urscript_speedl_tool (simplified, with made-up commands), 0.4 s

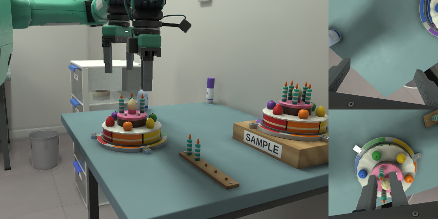R -40 120 754, 0 100 0, 22 0 -97, 20. L -132 99 947, 0 100 0, -43 0 -90, 104. Camera 260, 1 23 97, 100 -3 0

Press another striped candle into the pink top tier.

right: speedl(in_tool([0.102, 0.176, 0.050, 0.00, 0.00, 1.04]), a=5)
right: rq_move(191)
left: speedl(in_tool([0.001, 0.000, 0.000, 0.00, 0.00, 0.00]), a=5)
left: rq_move(14)
